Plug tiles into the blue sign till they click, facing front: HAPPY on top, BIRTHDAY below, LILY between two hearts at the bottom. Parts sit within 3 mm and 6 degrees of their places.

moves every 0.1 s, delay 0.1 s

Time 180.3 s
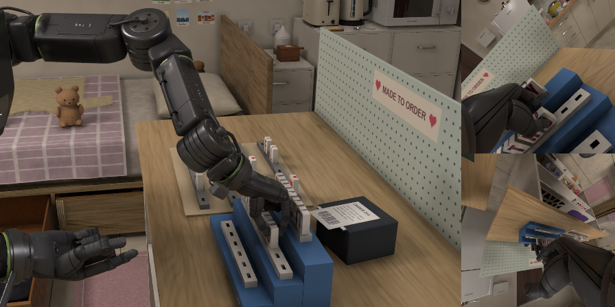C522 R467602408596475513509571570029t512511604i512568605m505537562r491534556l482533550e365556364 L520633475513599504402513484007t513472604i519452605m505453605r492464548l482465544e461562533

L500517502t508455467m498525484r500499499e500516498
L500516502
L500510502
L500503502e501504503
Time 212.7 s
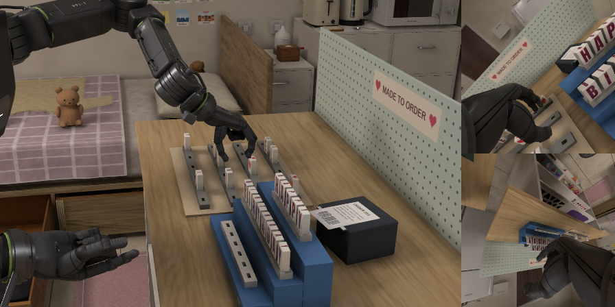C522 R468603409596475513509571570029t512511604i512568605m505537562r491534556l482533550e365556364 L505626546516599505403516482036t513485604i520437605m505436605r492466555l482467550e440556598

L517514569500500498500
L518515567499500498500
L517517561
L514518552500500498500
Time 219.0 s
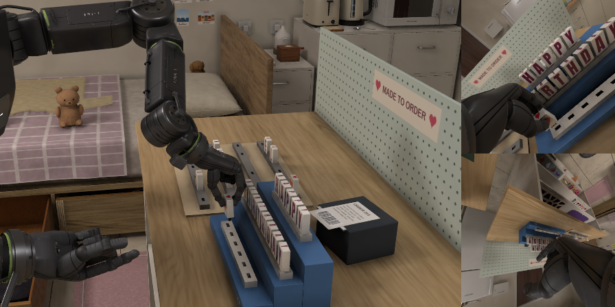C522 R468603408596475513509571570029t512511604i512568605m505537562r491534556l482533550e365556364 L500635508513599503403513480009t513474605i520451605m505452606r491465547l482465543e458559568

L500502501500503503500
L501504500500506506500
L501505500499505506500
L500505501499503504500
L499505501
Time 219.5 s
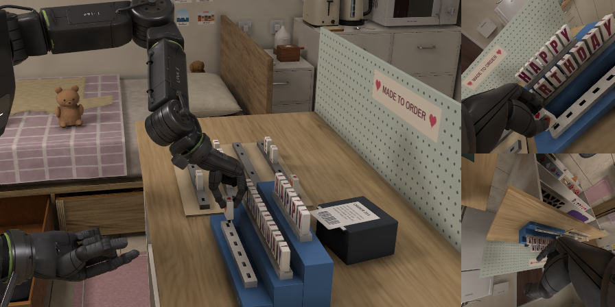C522 R468603408596475513509571570029t512511604i512568605m505537562r491534556l482533550e365556364 L501637508508600502402508484009t513474605i520451605m505452606r491465547l482465543e458559569

L499504501
L499504501
L499504501
L499504501
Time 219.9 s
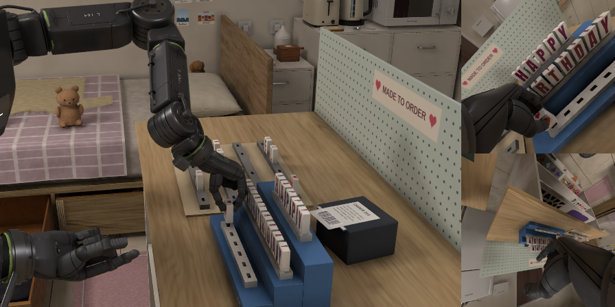C522 R468603408596475513509571570029t512511604i512568605m505537562r491534556l482533550e365556364 L501638508506600502401507485009t513474605i520451605m505452606r491465547l482465543e458560569

L499503501
L499502501
hold
hold
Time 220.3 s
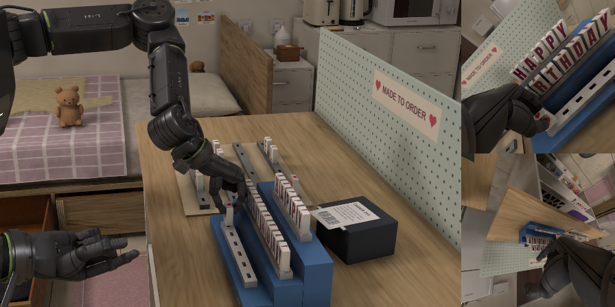C522 R468603408596475513509571570029t512511604i512568605m505537562r491534556l482533550e365556364 L501640508506600502401507485009t513474605i520451605m505452606r491465547l482465543e458561569

hold
L499503501t501482494i499508497m500509496r500499500
L499507501t504468484i497516493m499517491r500500501l500500501
L499511501t507455469i495524487m498524484
L499513501t508454466i495525486m497525483
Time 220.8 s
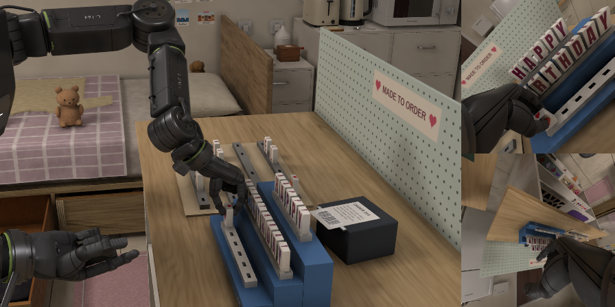C522 R468603408596475513509571570029t512511604i512568605m505537562r491534556l482533550e365556364 L501641508506600502401507485008t513473604i520452605m506453606r491464547l482465543e458562568

L500516502t508454466m498526483l500500499
L500519502m498526482r500499499
hold
Lm498526482
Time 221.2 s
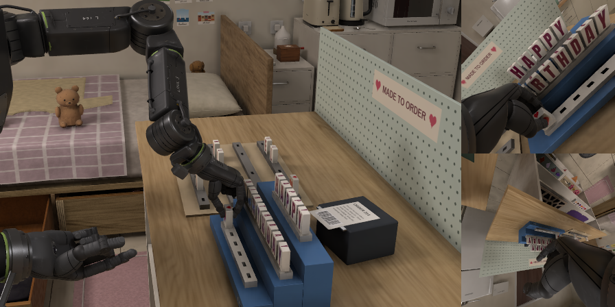C522 R467602408596475513509571570029t512511604i512568605m505537562r491534556l482533550e365556364 L500642508508600502401508485007t512472604i519452605m505453606r491464548l481465543e458563568

Re499500500 L501510502e501501497
L501503503
L501499502
L501497502
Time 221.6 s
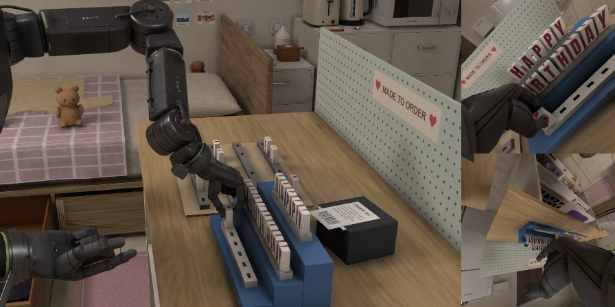C522 R467603408596475513509571570029t512511604i512568605m505537562r491534556l482533550e365556364 L500642508507600502401507485007t512472604i519452605m505453605r491464547l481465543e458562568

L500497502
L500497502
hold
hold
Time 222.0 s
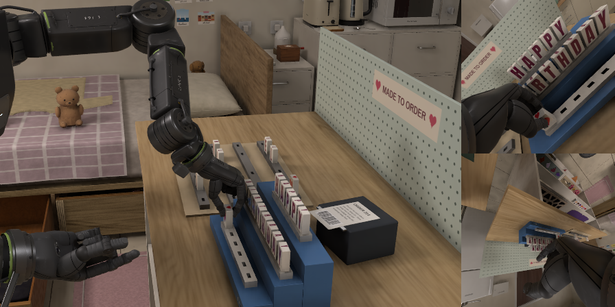C522 R468603408596475513509571570029t512511604i512568605m505537562r491534556l482533550e365556364 L500641508506600502401506485007t513473604i519453605m505453605r491464547l481465543e458562568

L500498502t503472487i498513494m499514492
L500499502t500499500i500501500m500501500
Lt500501500i500499500m500499500
Lt500501500i500498500m500498500
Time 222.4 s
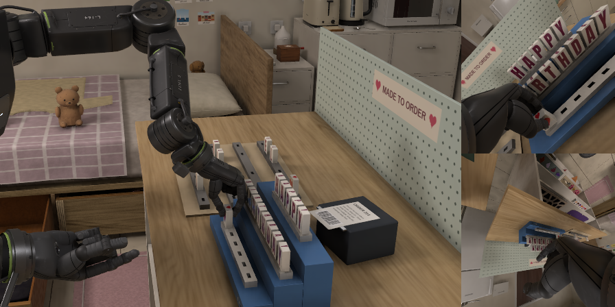C522 R468603408596475513509571570029t512511604i512568605m505537562r491534556l482533550e365556364 L501641508506600502401507485010t513475604i519452605m505453606r491464547l481465543e458562568

Lt500500499i500498499m500498499
L499500501t500501499i500497500m500497500
Lt500505499i500491500m500491500r500502502l500501503
Lt500505500i500493501m500491500r500501503
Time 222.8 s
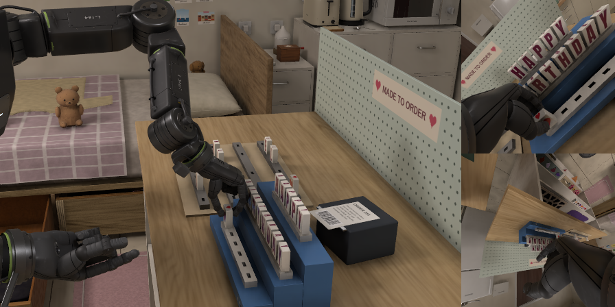C522 R468603408596475513509571570029t512511604i512568605m505537562r491534556l482533550e365556364 L501641508506600502401507485015t513477604i519449605m505450605r491464547l481465543e458562568

Lt500503501m500490500r500502506l501501505
Lt500500501i501498500m500490500
L500492502t500504501i501494500m500484500r500500503
L499482502t500504500i501494500m500482500r500500502l500500501
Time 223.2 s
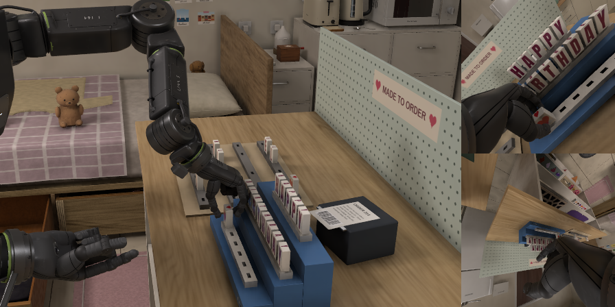C522 R467603408596475513509571570029t512511604i512568605m505537562r491534556l482533550e365556364 L500642508506600502401507485024t513481605i520443605m505446604r491466553l482467548e458562568

L494475509m500482500r500500502l500500501
L490474519500500499500m500486500l500500501e491482519
L485480535500500498500i500499500m500492500e484483534
L479489550m500505501r500500501e477490544
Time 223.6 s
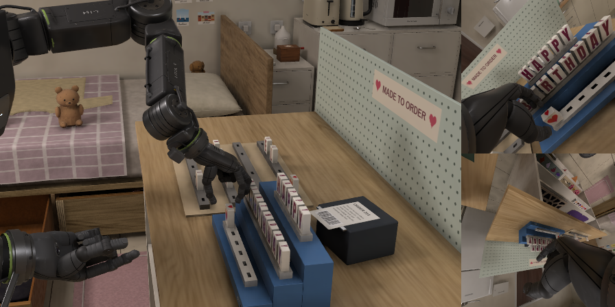C522 R468603408596475513509571570029t512511604i512568605m505537562r491534556l482533550e365556364 L498634511507600502401507485039t512485604i520437606m505428604r491466555l482467549e457558572

L479495560501499498500m500509501l501500501e470495554
L481498566501499498500e463499557
L486500568500499498500e456507557
L491501568500499498500l500501500e447517560
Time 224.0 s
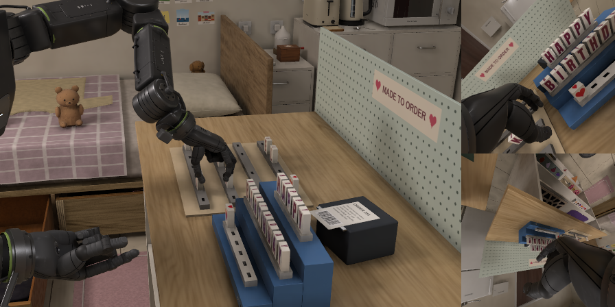C522 R468603409596475513509571570029t512511604i512568605m505537562r491534556l482533550e365556364 L492632531510599502402510485036t513485604i520437606m505435605r491466556l482467550e447555589

L496501569500499498500m500501500e441525556
L501501570501499497500e439526549
L504501570501499497500
L506501570501499497500
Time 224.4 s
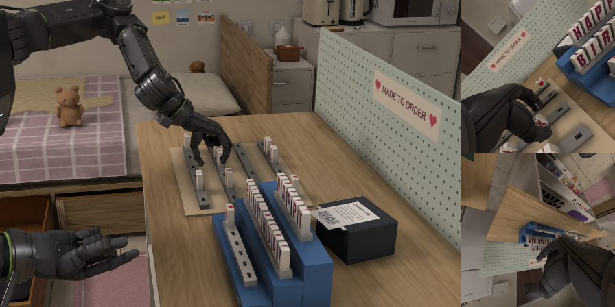C522 R468603409596475513509571570029t512511604i512568605m505537562r491534556l482533550e365556364 L491633555513599502402513484036t513485604i520437606m505436605r491466556l482468550e428562608

L506501570501499497500
L506502568501499497500
L505504564500499497500
L504507558500499497500
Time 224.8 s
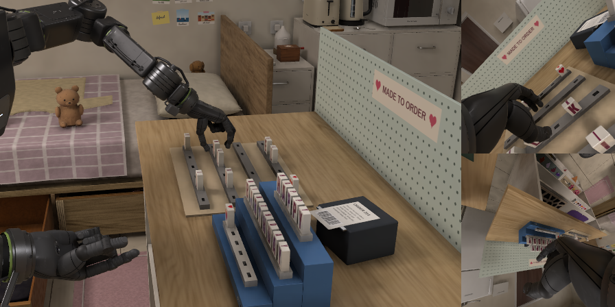C522 R468603409596475513509571570029t512511604i512568605m505537562r491534556l482533550e365556364 L493633578516599503403516483036t513485604i520437606m505436605r491466556l482468550e410566617

L503511546
L502515534501500498500
L501513520501500498500
hold
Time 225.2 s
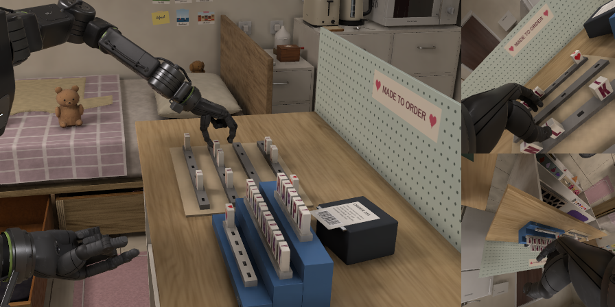C522 R468603409596475513509571570029t512511604i512568605m505537562r491534556l482533550e365556364 L494638594518598503403518483036t513485604i520437606m505436605r491466556l482468550e402568619

hold
L499500500
hold
hold
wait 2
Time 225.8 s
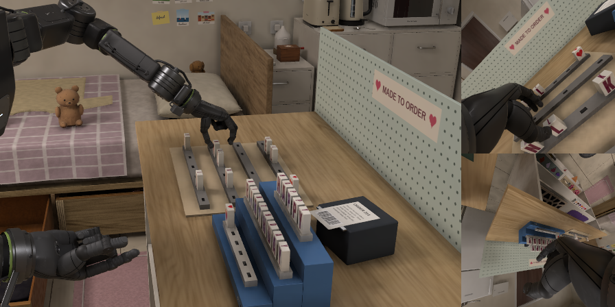C522 R468603409596475513509571570029t512511604i512568605m505537562r491534556l482533550e365556364 L495639595519598504403519483036t513485604i520437606m505436605r491466556l482468550e402568619

L499499499
L499499498
hold
hold
hold
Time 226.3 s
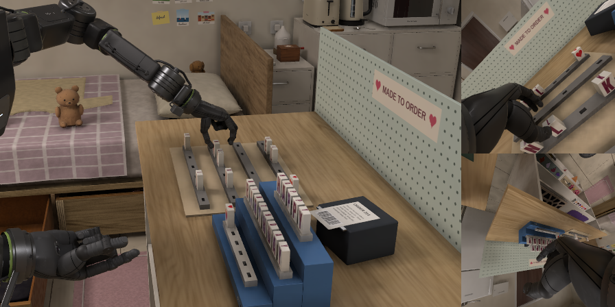C522 R468603409596475513509571570029t512511604i512568605m505537562r491534556l482533550e365556364 L495639594519598504403519483036t513485604i520437606m505436605r491466556l482468550e402568619

L499506500t500499500i500502500m500501500
L499513500t500495500i500506500m500505500
L499517501
L499517500t500495500i500506500m500505500
L499514500t500496500i500506500m500505500
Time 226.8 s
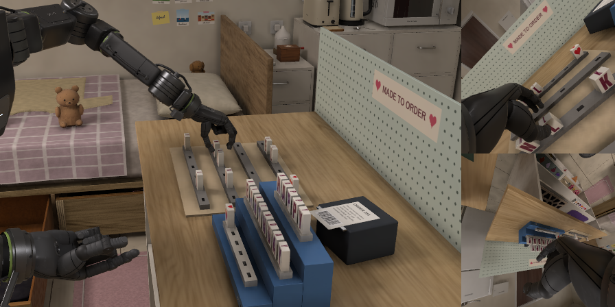C522 R468603409596475513509571570029t512511604i512568605m505537562r491534556l482533550e365556364 L495642595519598504403519483028t513482605i520441606m505440605r491466556l482468550e404568619

L499509500t500496500i500506500m500505500
L499505500t500496500i500506500m500505500
Lt500496500i500506500m500505500
Lt500496500i500506500m500505500
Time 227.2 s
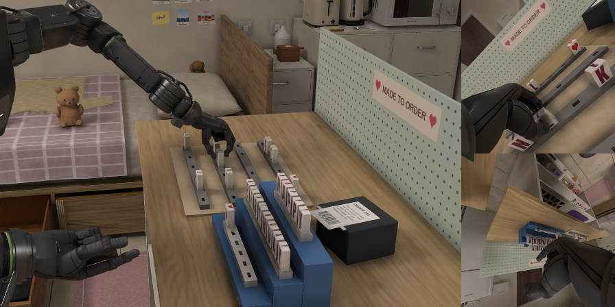C522 R468603409596475513509571570029t512511604i512568605m505537562r491534556l482533550e365556364 L495646595519598504403519483018t513477605i520448606m505446605r491466556l482468550e406569618

Lt500495500i500507500m500505500
Lt500500499i499502500m500505500
Lt500497499i499504498m500501499
Lt501492498i498505498m500502498r500500499
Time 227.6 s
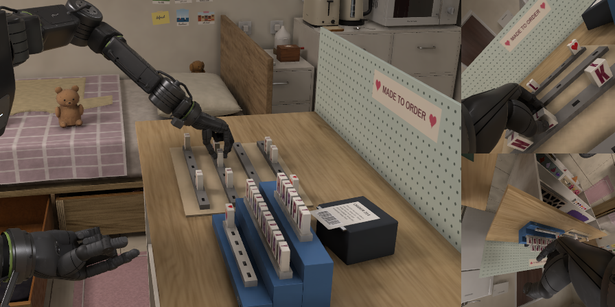C522 R468603409596475513509571570029t512511604i512568605m505537562r491534556l482533550e365556364 L495646595519598504403519483011t512475605i521452607m505450606r491466556l482468550e406569618

Lt501487497i499506498m500503498r500500497l501499498
L499494500t502485496i499507498m500505498
L499486500
L499474498i498508497r500500498l500500498
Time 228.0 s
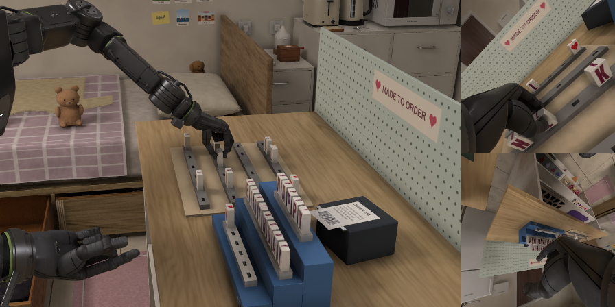C522 R468603409596475513509571570029t512511604i512568605m505537562r491534556l482533550e365556364 L495646595519598504403519483010t512474604i520453606m505451605r492466553l482467548e406569618

L498464495r500500498
L497462486r500500498l500500498
L496466475499500501500
L495477460r500500498l500499498
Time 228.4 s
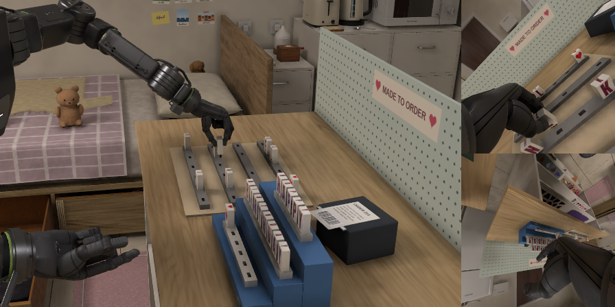C522 R468603409596475513509571570029t512511604i512568605m505537562r491534556l482533550e365556364 L494636593519598504403519482010t512474605i520453606m506451605r492466551l482467546e402568619

L494488447500499502500
L493496438
L492501433500500502500r500499498l500499498e546496484
L492502432499500502500e550494479
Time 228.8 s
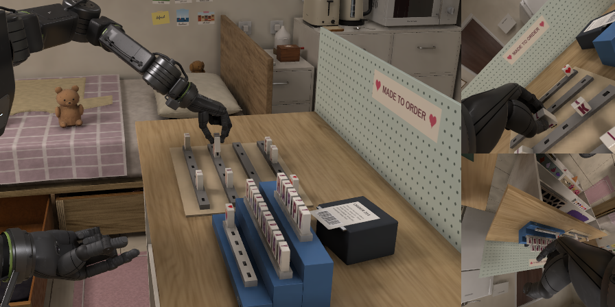C522 R468603409596475513509571570029t512511604i512568605m505537562r491534556l482533550e365557364 L493630577517598504403518482010t512474605i520453606m506451605r492466550l482466544e408567618

L492502432
L492502431
L493503431499500501500r500499499e556499463
L495502431499500502500
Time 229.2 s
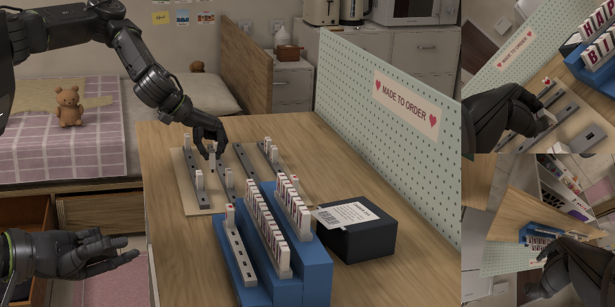C522 R468603409596475513509571570029t512511604i512568605m505537562r491534556l482533550e365556364 L491631553515599503403516481010t512474605i520453606m506451605r492465548l482465543e425566610

L497502431e556496448
Re501500500 L501501431499500502500e554487438
L504500431e550477430
L507500433500500502500e543471425
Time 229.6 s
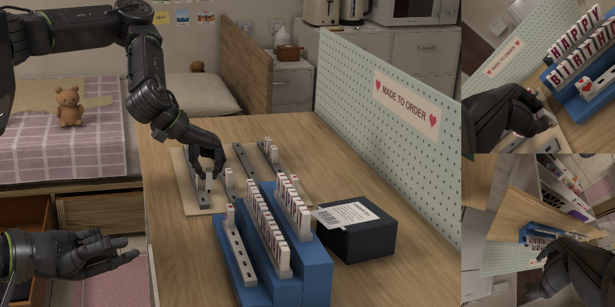C522 R468603409596475513509571570029t512511604i512568605m505537562r491534556l482533550e365556364 L490632529514599503403514481009t512474605i520453606m506451605r492464547l482465543e445564593

L510499435e534468422
L514501443500499501500e524474429
L519504454e516490443
L521506469499500501500e509501463
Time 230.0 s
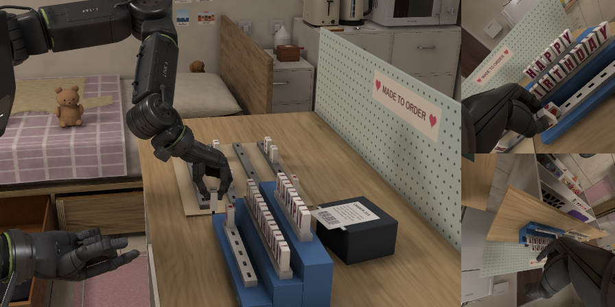C522 R468603408596475513509571570029t512511604i512568605m505537562r491534556l482533550e365556364 L494633507512599503403512480009t512474605i520453606m506451605r492464547l482465543e458555567

L521506484
L516506495
L509503501
hold
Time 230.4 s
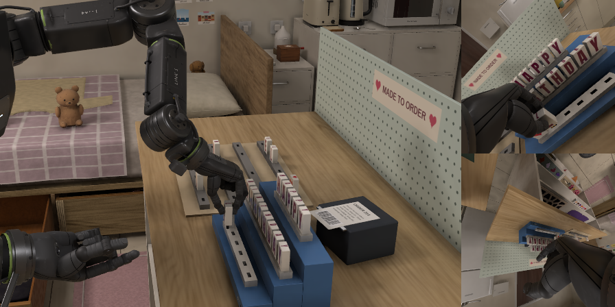C522 R468603408596475513509571570029t512511604i512568605m505537562r491534556l482533550e365556364 L501635499510599502403511480009t512474605i520453606m506451605r492464547l482465543e460555558

hold
hold
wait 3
L499500502
hold
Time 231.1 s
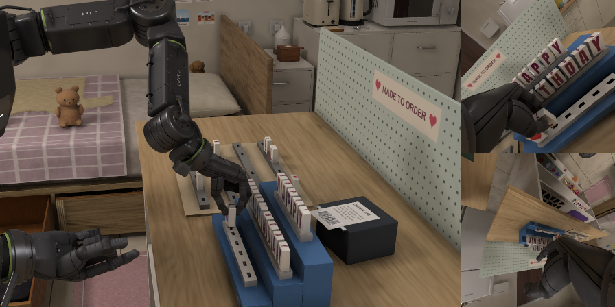C522 R468603408596475513509571570029t512511604i512568605m505537562r491534556l482533550e364556364 L502636499511599502403511480009t512474605i520453606m506451605r492464547l482465543e460556558

L499500502
L499499502
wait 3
L501502502501495498500
L502504503501492496500
L502505502501492497500
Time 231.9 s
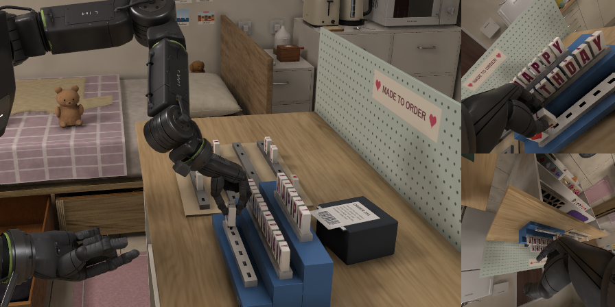C522 R468603408596475513509571570029t512511604i512568605m505537562r491534556l482533550e365556364 L502636499511599503403511479009t512474605i520453606m506451605r492464547l482465543e460556558

L500506501
L499505501
L499504502
L499504502
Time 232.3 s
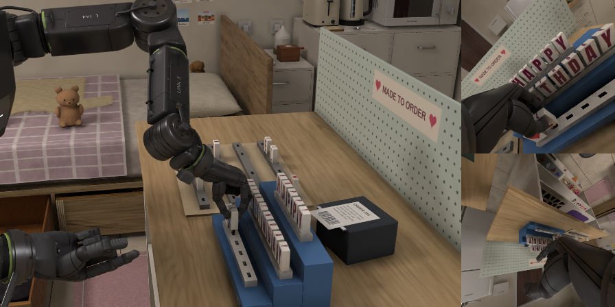C522 R468603408596475513509571570029t512511604i512568605m505537562r491534556l482533550e365556364 L503638500513599504405514473009t512474605i520453606m506451605r492464547l482465543e461558555

L499504501
L499504501
L499503501
L499502501
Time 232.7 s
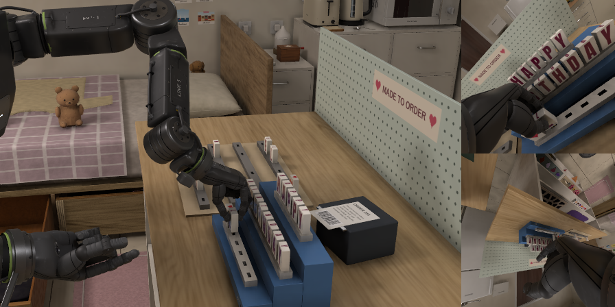C522 R468603408596475513509571570029t512511604i512568605m505537562r491534556l482533550e364556364 L503639500513599504405514473009t512474605i520453606m506451605r492464547l482465543e461559555

hold
hold
hold
L499503501t504474490i497513495m499511495r500500501l500500501
L499507501t507460476i495521489m498519489
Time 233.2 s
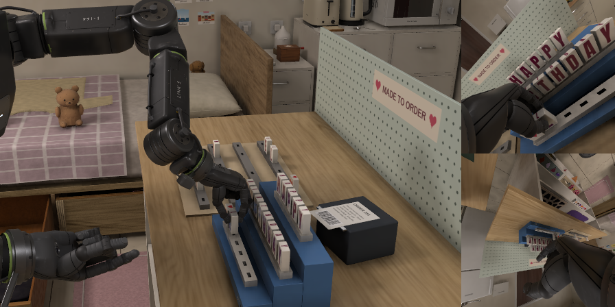C522 R468603408596475513509571570029t512511604i512568605m505537562r491534556l482533550e364556364 L503640500513599504405514473009t512474605i520453606m506451605r492464547l482465543e461560555

L499511501t509453466i493526485m498523485
L500512501i493527484r500500499
L500515501t509454466i492528484m498524484l501500499e501508494
L500518501r500499499
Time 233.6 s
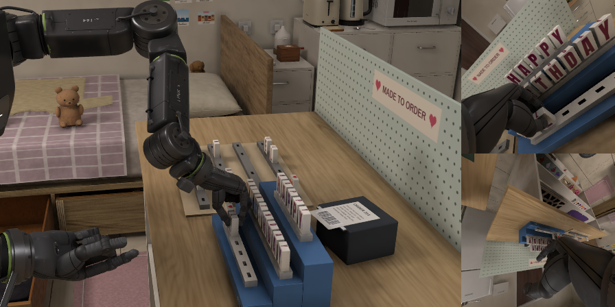C522 R467603408596475513509571570029t512511604i512568605m505537562r491534556l482533550e365556364 L503642500514599504405514472007t512472604i521453606m505451605r492464548l481465544e461561555

L500517502t509455466
L501516502
L501509502
L501502502
